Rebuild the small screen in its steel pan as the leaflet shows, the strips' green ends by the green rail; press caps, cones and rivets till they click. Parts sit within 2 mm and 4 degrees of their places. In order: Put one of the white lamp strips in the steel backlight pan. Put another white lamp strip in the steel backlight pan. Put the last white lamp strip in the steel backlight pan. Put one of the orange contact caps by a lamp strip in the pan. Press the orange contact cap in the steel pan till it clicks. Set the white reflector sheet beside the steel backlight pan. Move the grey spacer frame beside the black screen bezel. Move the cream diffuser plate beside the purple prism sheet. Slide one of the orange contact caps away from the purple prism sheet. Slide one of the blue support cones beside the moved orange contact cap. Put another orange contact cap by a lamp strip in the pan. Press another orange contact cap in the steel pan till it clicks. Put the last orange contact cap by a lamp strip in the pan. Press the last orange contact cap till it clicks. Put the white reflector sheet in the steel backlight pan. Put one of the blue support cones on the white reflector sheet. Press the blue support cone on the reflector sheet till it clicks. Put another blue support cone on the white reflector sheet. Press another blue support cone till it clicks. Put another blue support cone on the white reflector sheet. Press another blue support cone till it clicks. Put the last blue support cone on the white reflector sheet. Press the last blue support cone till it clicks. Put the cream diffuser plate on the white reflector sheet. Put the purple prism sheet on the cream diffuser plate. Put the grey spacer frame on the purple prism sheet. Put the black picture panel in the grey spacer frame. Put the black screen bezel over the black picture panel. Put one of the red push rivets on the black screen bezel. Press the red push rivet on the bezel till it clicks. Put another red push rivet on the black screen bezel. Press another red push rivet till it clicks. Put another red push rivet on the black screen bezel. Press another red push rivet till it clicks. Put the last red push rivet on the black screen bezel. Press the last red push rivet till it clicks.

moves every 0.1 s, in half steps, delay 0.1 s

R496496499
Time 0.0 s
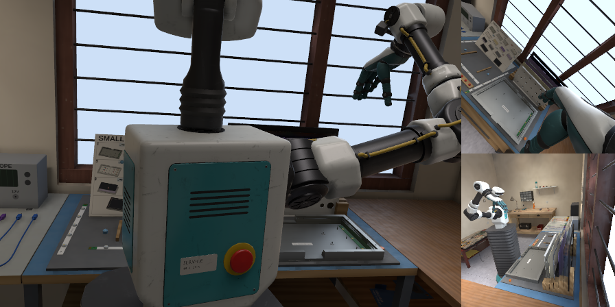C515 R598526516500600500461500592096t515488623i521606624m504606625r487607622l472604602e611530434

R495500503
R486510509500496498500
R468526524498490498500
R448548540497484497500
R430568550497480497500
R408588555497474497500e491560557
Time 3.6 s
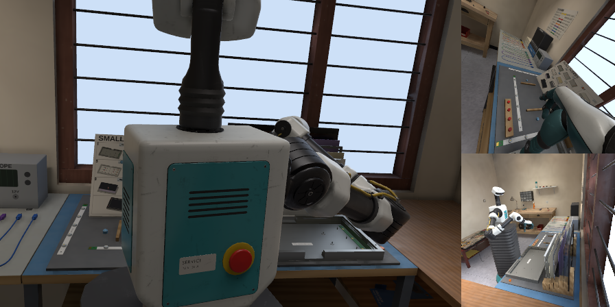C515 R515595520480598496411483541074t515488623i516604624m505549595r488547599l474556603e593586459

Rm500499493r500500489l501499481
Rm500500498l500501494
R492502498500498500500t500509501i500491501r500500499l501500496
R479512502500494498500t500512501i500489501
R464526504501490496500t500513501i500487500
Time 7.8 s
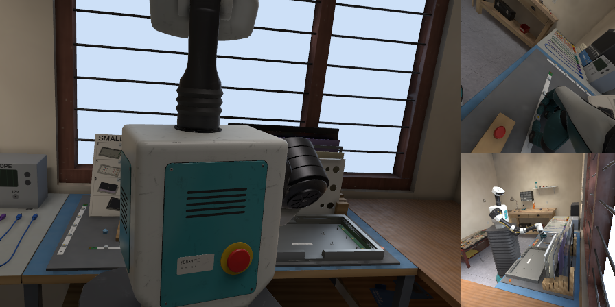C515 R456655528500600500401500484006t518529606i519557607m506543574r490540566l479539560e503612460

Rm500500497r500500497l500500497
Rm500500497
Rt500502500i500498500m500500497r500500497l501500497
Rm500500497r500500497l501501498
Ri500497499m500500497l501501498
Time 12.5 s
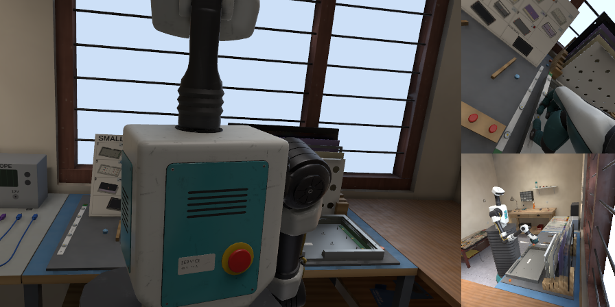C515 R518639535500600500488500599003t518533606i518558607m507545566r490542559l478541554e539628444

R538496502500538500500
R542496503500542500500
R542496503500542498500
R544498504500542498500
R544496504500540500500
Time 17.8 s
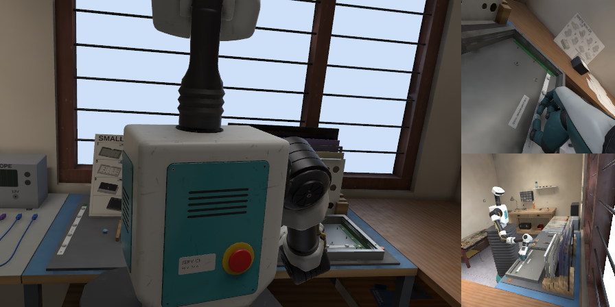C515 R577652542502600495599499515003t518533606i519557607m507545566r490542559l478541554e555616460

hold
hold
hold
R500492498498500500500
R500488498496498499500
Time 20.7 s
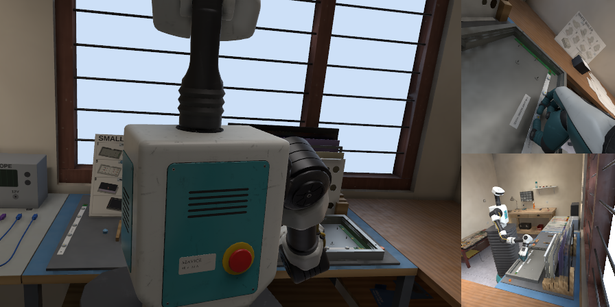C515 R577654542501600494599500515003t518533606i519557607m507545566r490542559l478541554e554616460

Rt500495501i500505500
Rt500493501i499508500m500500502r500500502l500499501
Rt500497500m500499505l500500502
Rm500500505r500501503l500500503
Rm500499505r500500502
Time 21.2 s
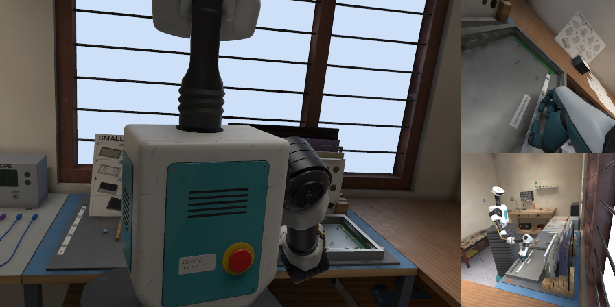C515 R577654542501600494599500515012t518527607i518565608m507544570r490542561l478541555e554616460

Rr500500502
Rm500500502r500500502l500500501
R498492498r500500502
R498482498m500500501l500500501
R500468500502498500500r500499501
R503456505502496500500l501499501
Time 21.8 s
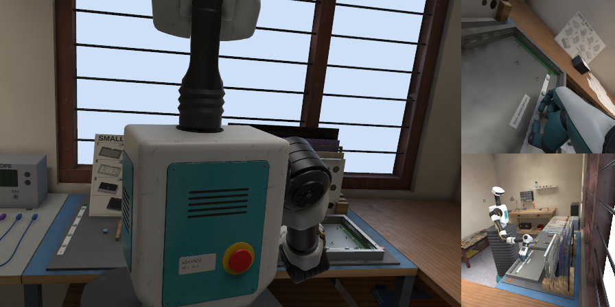C515 R577653542501600494599500515012t518528606i518566608m507544574r490542564l478541558e554616460

R506444510502494500500r500499501
R509434514502492500500
R509436516504490501500l500499501
R508450512502492500500
R503472505502494500500
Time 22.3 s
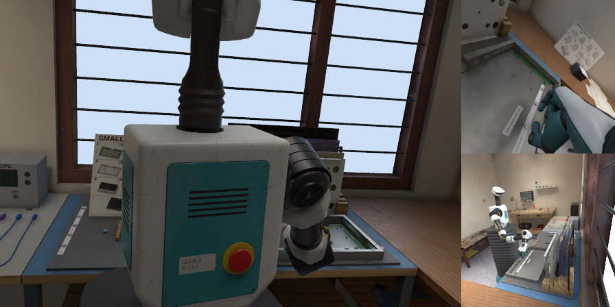C515 R579640545501600496598500521011t518528606i518566608m507543574r490541566l478539559e558612463

R502484502l501500500
hold
R498496498
hold
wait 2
B500500502
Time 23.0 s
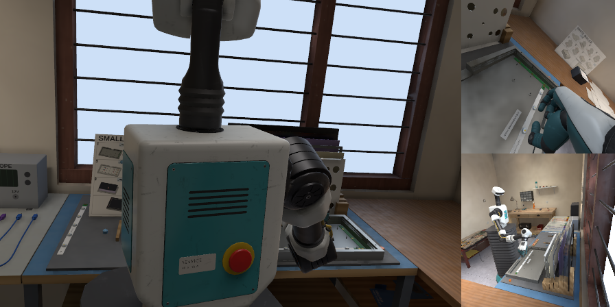C515 R579636546501600497597500523011t518528606i518566608m507543574r490541566l479539559e559611464

B500498507
B499496514
B499493523
B499491531
B498489538
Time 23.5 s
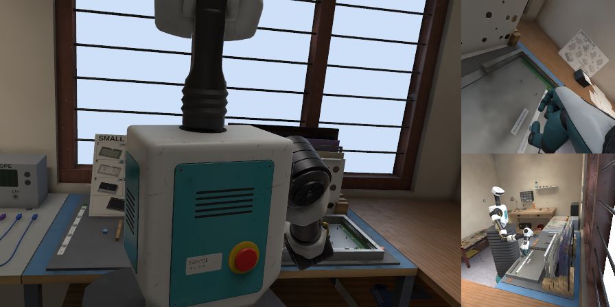C515 R573636551501600497596500528011t518528606i518566608m507543574r490541566l479539559e558611467

B498488545
B498485552
B498483559
B497482565
B498481570
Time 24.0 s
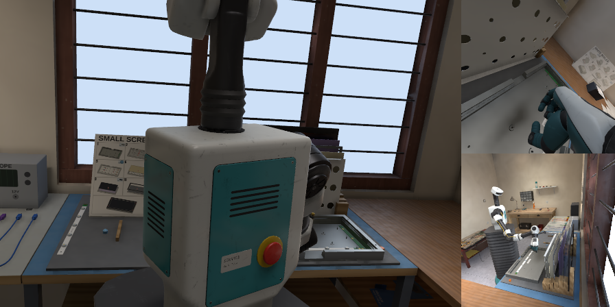C515 R550636565502600497589500545011t518528606i518566608m507543574r490541566l479539559e550611479

B498479574
B498478578
B497477581
B497476584
B497476585
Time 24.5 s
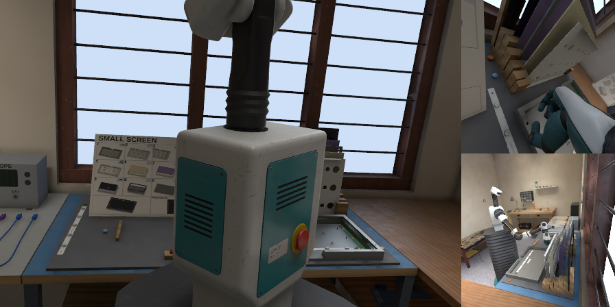C515 R510637578503600498573500568011t518528606i518566608m507543574r490541566l479539559e534611495

B498476586
B498476586
B497476586
B497476586
B497477582
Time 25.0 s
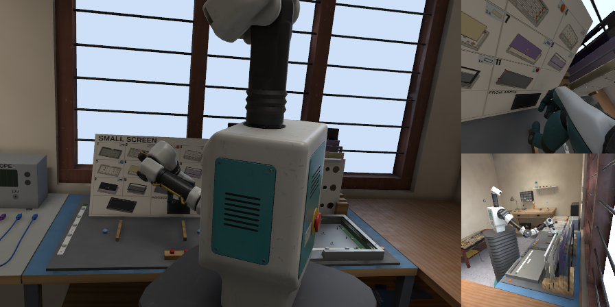C515 R463637578503600498548500587011t518528606i518566608m507543574r490541566l479539559e512611507

B498477581
B498478577
B498480572
B497481567
B497482563
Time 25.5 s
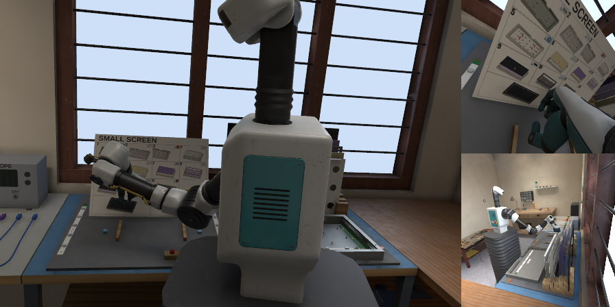C515 R423637566504600499522500597011t518528606i518566608m507543574r490541566l479539559e489611511

B498484556
B499486550
B498488542
B498490536
B499493528
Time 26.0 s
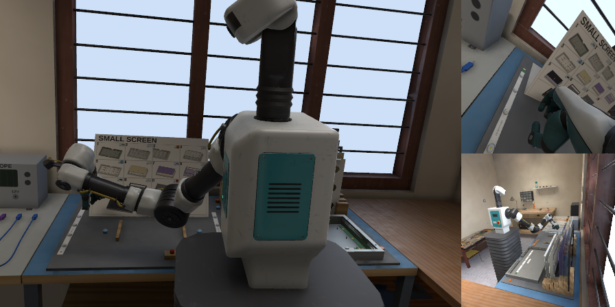C515 R398637553504600500504500600011t518528606i518566608m507543574r490541566l479539559e473611511

B499495520
B499497511
hold
hold
hold
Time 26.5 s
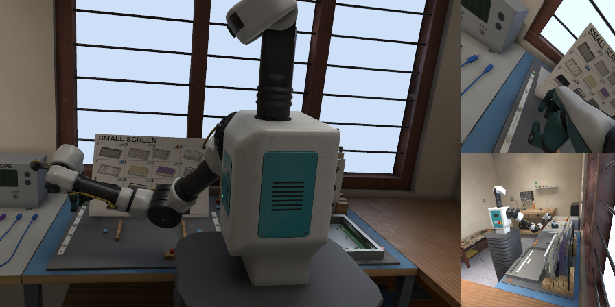C515 R392636548503600500499500600011t518528606i518566608m507543574r490541566l479539559e468611510

hold
R502504498
R502514498e499518504
R502524498e499528504
R502520498e499528506
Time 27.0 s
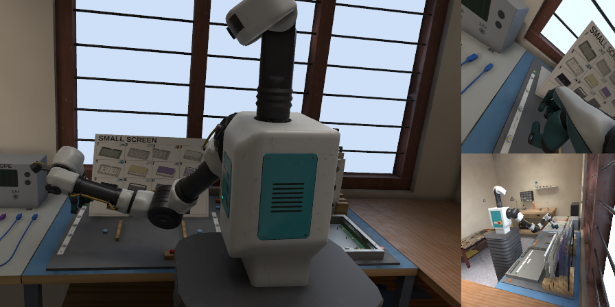C515 R393638548503600500499500600011t518528606i518566608m507543574r490541566l479539559e468612510

hold
hold
hold
hold
hold
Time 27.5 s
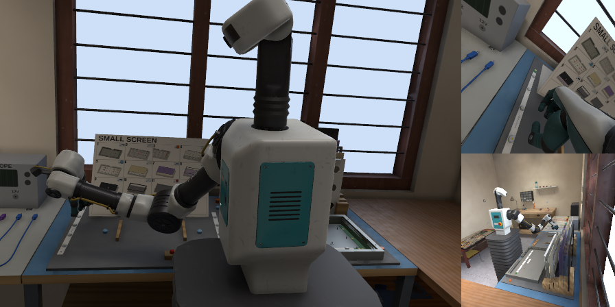C515 R393641548503600500499500600011t518528606i518566608m507543574r490541566l479539559e468616510

R492508507500494502500
R484520517500488502500
R478534526499484504500
R475540529499482506500
R481538522501486504500
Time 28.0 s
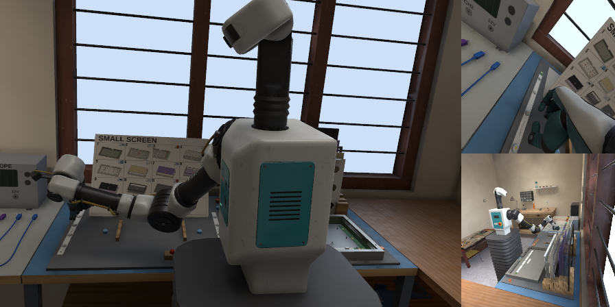C515 R389646552502600500490500600011t518528606i518566608m507543574r490541566l479539559e468615511

R489530514502492502500
R497516505502496502500
hold
R502496498
hold
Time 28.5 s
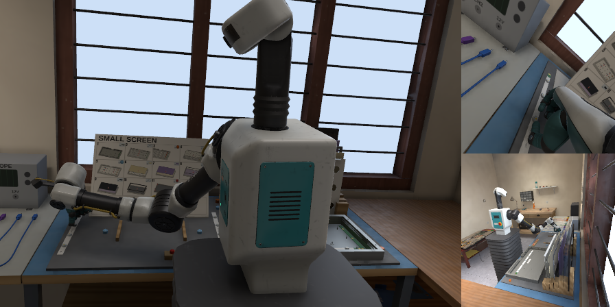C515 R386652554500600500485500599011t518528606i518566608m507543574r490541566l479539559e469615511

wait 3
R506504499
R508514500
R506518499
R504514499
hold
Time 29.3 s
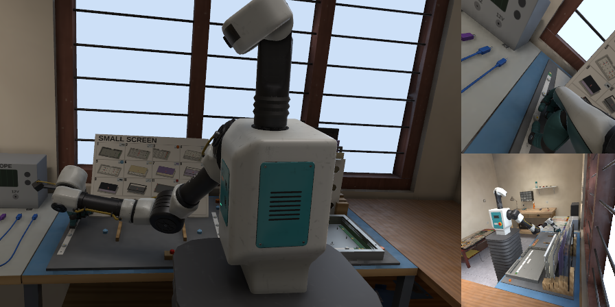C515 R387655555500600500485500599011t518528606i518566608m507543574r490541566l479539559e470616511

hold
Rt500505500i500496501
hold
Ri500496500
Ri501495500
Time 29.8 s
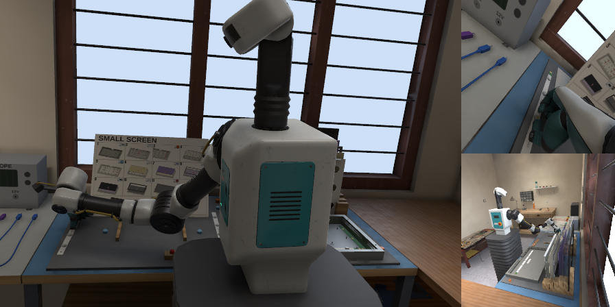C515 R387655555500600500485500599006t518531606i518563607m507543574r490541566l479539559e470616511

Rt500497500
Ri501496501
Ri500496501
R501500496i500496501
Ri499500500
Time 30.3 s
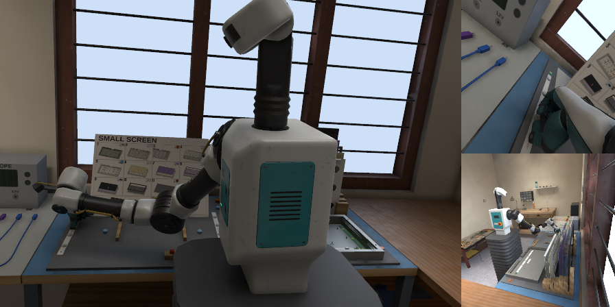C515 R387655555500600501485499599005t518529606i519556608m507543574r490541566l479539559e470616511

Rt500503499i500499499m500500499r500500499l500500499
Ri500499499m500500497r500500497l500500498
Rt500503499l501500497
Ri500498499m500500497r500500497
Rm500500497r500500497l501500498
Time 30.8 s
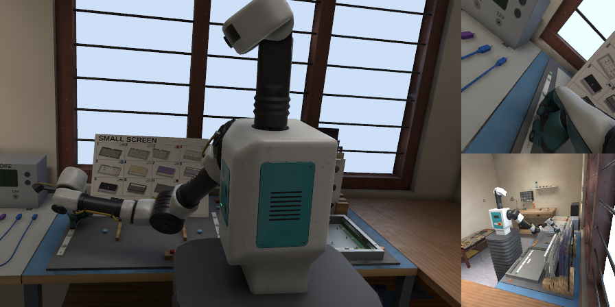C515 R387655555500600500485500599003t518531606i519556607m507543571r490540563l479539557e470616511

Rm500500497l500501498
Rm500500497r500501498
hold
Rm500501498r500501498l500501499
R502496498
R502488498
R502482498
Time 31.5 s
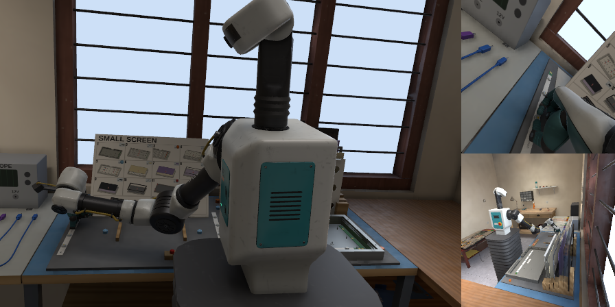C515 R387655555500600500485500599004t518532606i519556607m507544566r490541559l478541554e470616511

R502476498t500502499i501496499
R502472490
R503464478500498500500
R502464455500496500500
R501470429500494500500
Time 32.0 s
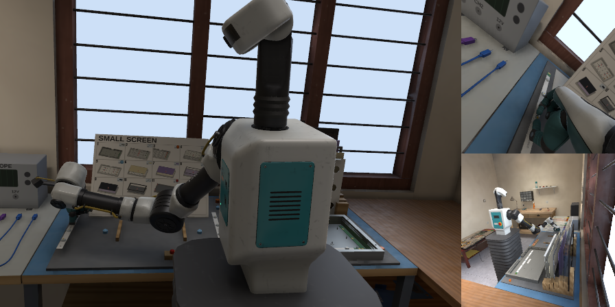C515 R387650553500600500484500599003t518532606i519556608m507544566r490542559l478541554e469616511

R499480403500492500500
R500486391500490500500
R499490385500490500500
R499490383500490500500
R500490381498490500500
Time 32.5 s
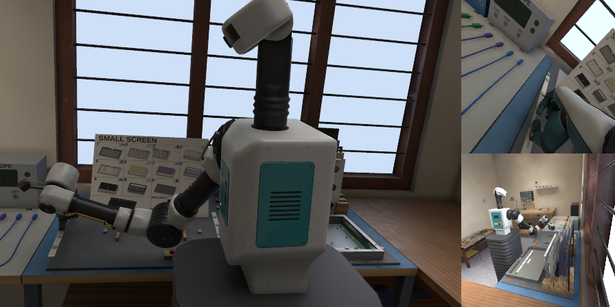C515 R387646530500600500477500597003t518532606i519556608m507544566r490542559l478541554e469622499

R500490381498488500500
R499492385500488500500
R498490387500490500500
R500490398500490500500
R501492414500492500500
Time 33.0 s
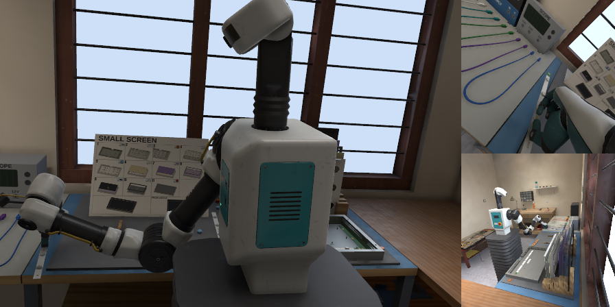C515 R386645504500600500469500595003t518532606i519556608m507544566r490542559l478541554e469626475

R502496437500494500500
R502496455
R502496474498498500500
hold
hold
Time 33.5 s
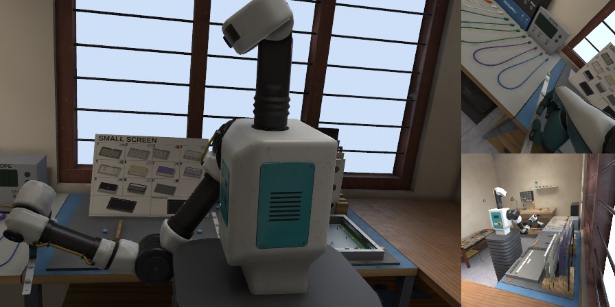C515 R386644486500600500464500593003t518532606i519556608m507544566r490542559l478541554e469626463

hold
R502494498
R502486498e500492502
R500470498e500476502
R500454498e500458502
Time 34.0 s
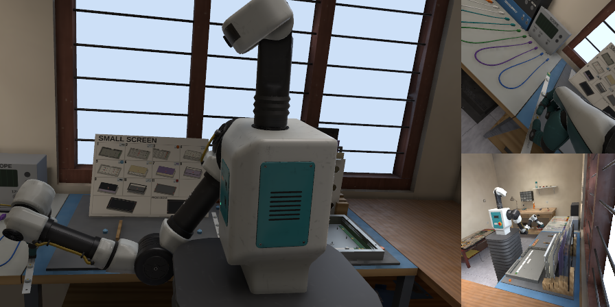C515 R386642486500600500464501593003t518532606i519556608m507544566r490542559l478541554e469625463

R502442498e500448502
R502442498e500448502
R502450498e502452502
R502456498e503454503
R502456498e503454503
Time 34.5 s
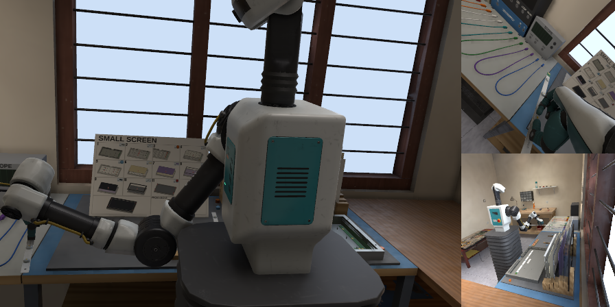C515 R386629486500600500464500593003t518532606i519556608m507544566r490542559l478541554e468614463

R502456498e503454503
R502458498e503454503
R502458498e503454503
R502462498e505454503
R502474498e505466503
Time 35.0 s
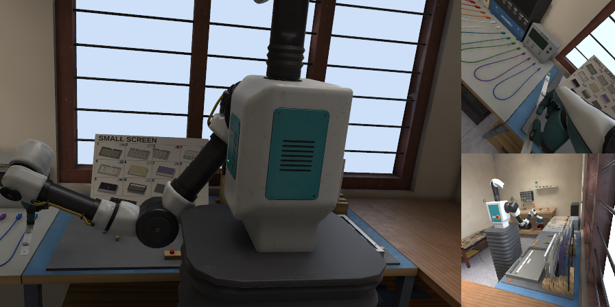C515 R386619486500600500464500593003t518532606i519556608m507544566r490542559l478541554e469602463

hold
hold
hold
R502494498
hold
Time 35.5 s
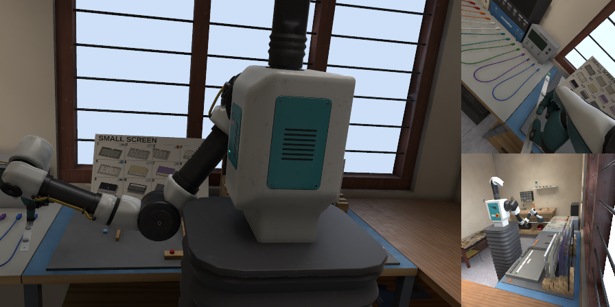C515 R386618486500600500464501593003t518532606i519556608m507544566r490542559l478541554e470598463

hold
B498500495
Rt500501499i500496497 B493501486
B487502473
B482504462
B477505450
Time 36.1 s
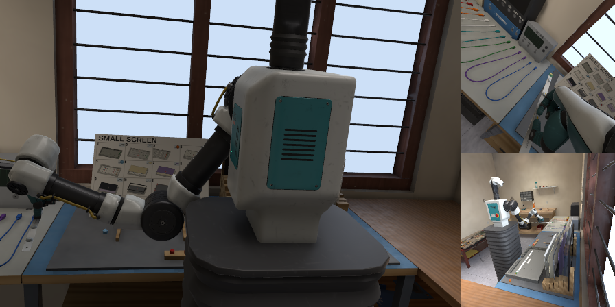C515 R390618491501600500467501595003t518532607i519556608m507544566r490542559l478541554e474598465

B472506441
B468506434
B466507428
B464508423
B463509419
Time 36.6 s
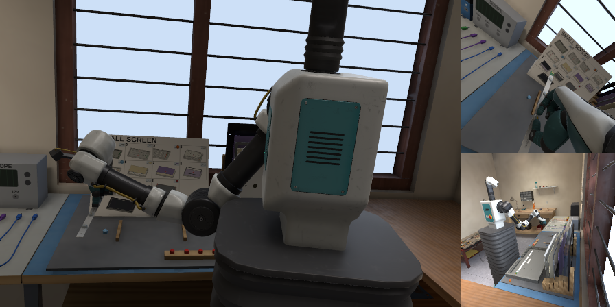C515 R422617517500600499489501599003t518532607i519556607m507544566r490542559l478541554e498598474

R501494496502500500500 B462509418
Ri501497498 B463509419
Rt499500500m500500501 B463509422
Rr500500501 B466508427
R498498498l501499501 B468507433
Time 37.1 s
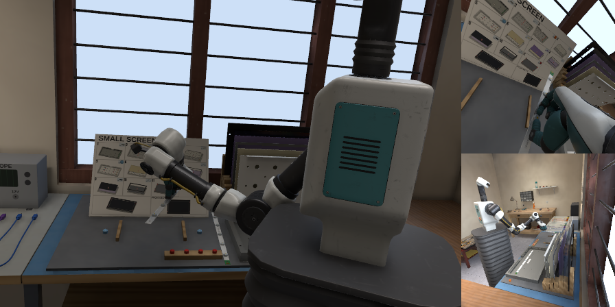C515 R472617541500600500518500598003t518532607i519556607m507544566r490542559l478541554e531598478

Rt500501499 B473505442
B477504451
B482504460
B487503473
B493501485
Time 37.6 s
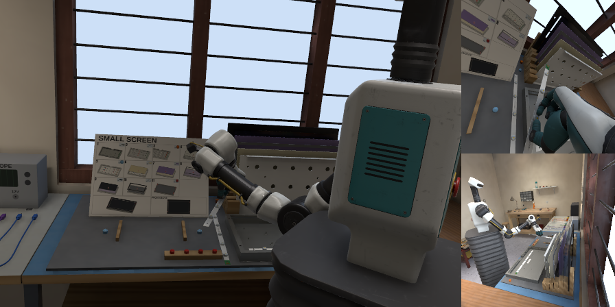C515 R510617548500600500537500593004t517531607i519555607m507544567r490541560l479540555e555598475

hold
hold
hold
hold
Rt501502499i500498500m500499501
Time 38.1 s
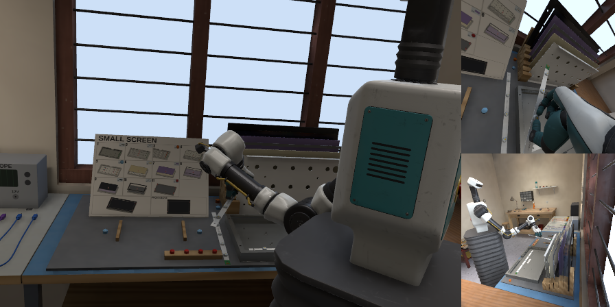C515 R514618549500600500540500592004t517531607i519555607m507544567r490541560l479540555e558598474

hold
hold
hold
hold
hold
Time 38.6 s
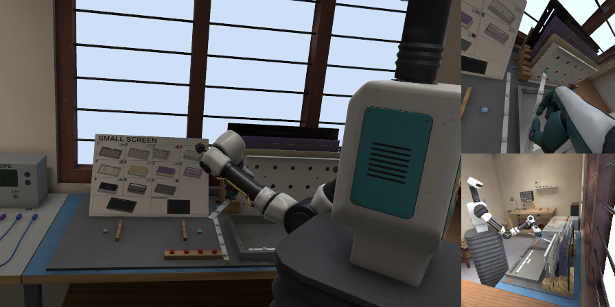C515 R514617549500600500540500592002t518532607i519556608m507543568r490541560l479540555e558598474

R514502503500506500500
R526508510500512500500
R545518520500522500500
R556522527500528500500
R566528533500534500500
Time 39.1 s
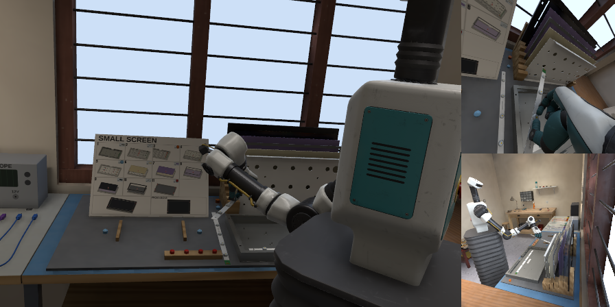C515 R519620551500600500547500588002t518532607i519556608m507543568r490541560l479540555e561599476

R574532537500536500500
R580534538500538500500
R578534536500540500500
R578532538500540498500
R576532537500540498500
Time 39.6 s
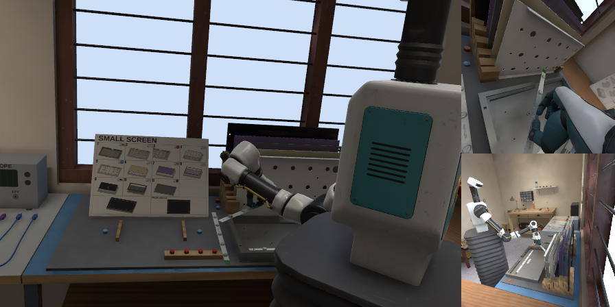C515 R537629561500600500572501569002t518532607i519556608m507543568r490541560l479540555e571599486

R576532537500540500500
R576532537502540500500
R580532538502540500500
R578532538500538500500
R570532534500534500500
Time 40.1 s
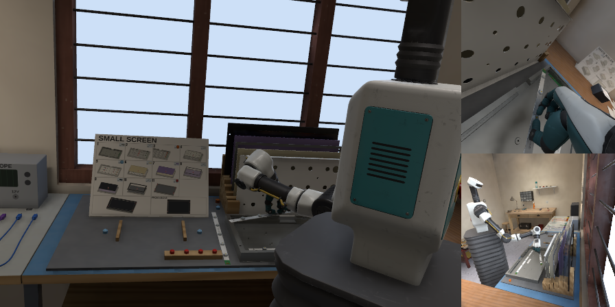C515 R554637570500600500590500543002t518532607i519556608m507543568r490541560l479540555e580596495

R559532528500530500500
R543528520500522500500t499501498i500497498
R528524510500512500500t499503498i501495498
R514514503500506498500m500501499l500501499
Rt500502499i501496498
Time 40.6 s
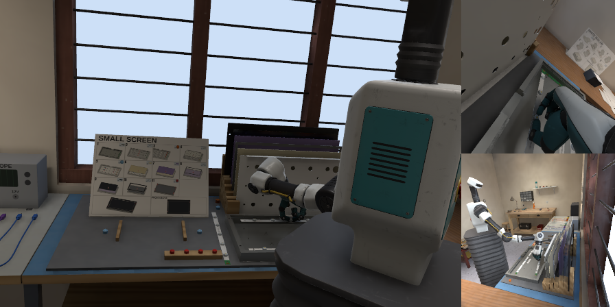C515 R569646578500600499598500519002t518532607i519556608m507543568r490541560l479540555e583592502

R498496498502500500500
Rm500500501l500500501
hold
hold
R507474497500498500500
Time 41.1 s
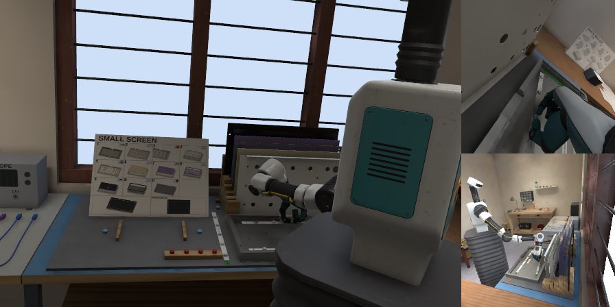C515 R570648579500600500599500517002t518533607i519556608m507544568r490541560l478541555e582592502

R518454494500496500500
R543440489500492500500
R570444481498486498500
R593452476498482498500
R606462474498478498500
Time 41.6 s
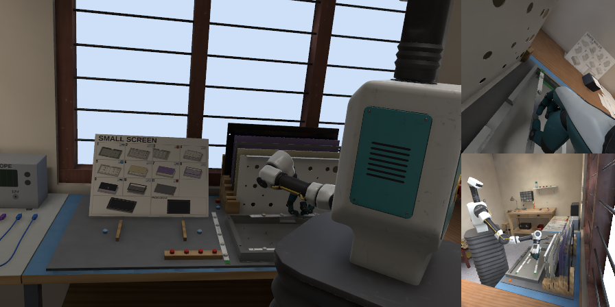C515 R578638577500600500597500523002t518533607i519556608m507544568r490542560l478541555e595594502

R600470475500478500500
R585476478498482500500t499502498
R561480483498486500500i501495497m500500499l501500499
R541486489498492498500r500500499
R520490494
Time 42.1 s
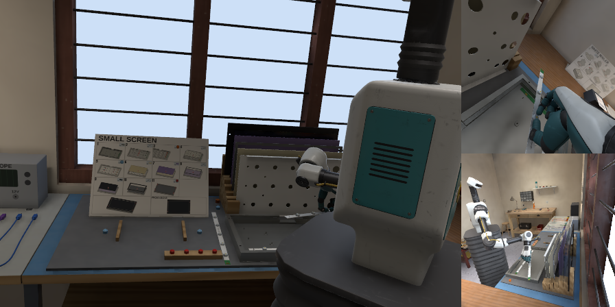C515 R601632572501600500592499538002t518533607i519556608m507544568r490542560l478541555e632582503

R505494497498498500500m500500499
R498496498
R498498498500500500500
hold
hold
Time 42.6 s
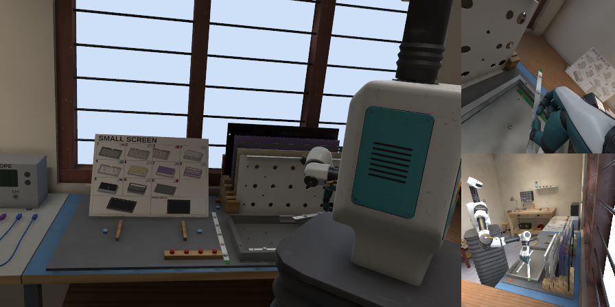C515 R603631571502600499591499540002t518533607i519556608m507544567r490541559l479541554e638577505

B502502497
B510507490
B521514480
B532521469
B540526461
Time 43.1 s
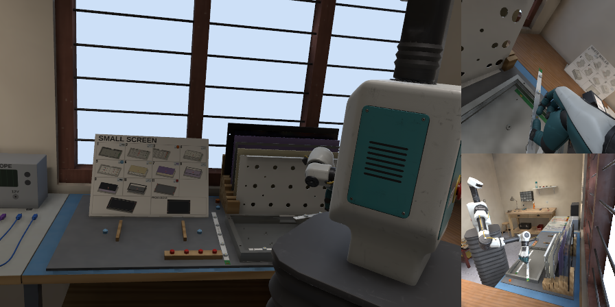C515 R604631570501600500593499537002t518533607i519556608m507544567r490541559l479541554e635577503

B546529456
B549531453
B547530454
B543528457
B536523464
